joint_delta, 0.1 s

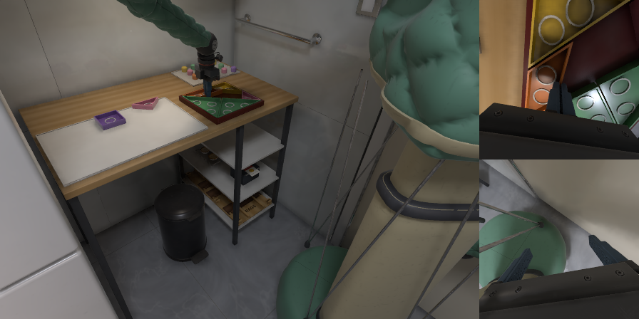R joints -50 7 -5 86 -14 -13 25, 23 -272 448, 40 -1 -92, -4 -100 -1, 110. L joints 46 81 -83 107 71 -58 -19, 536 593 878, 0 0 -100, -76 -65 0, 4. Torso joints 890. Base. Camera -589 511 1405, 79 -5 -62, -3 -100 4

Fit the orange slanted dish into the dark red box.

L500500500500500500500512 B500500500
